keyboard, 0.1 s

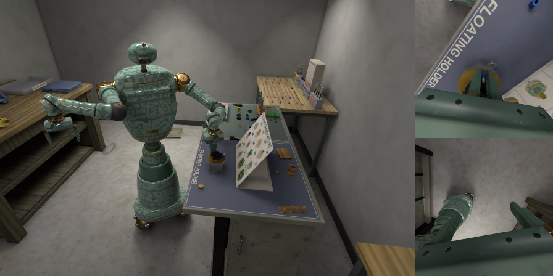R -719 625 975, 0 100 0, -92 0 -40, 110. L 44 761 1102, 0 100 0, 92 0 39, 13. Base. Camera 849, 1 52 85, 100 -1 0

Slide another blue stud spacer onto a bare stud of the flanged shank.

L> r1 z10
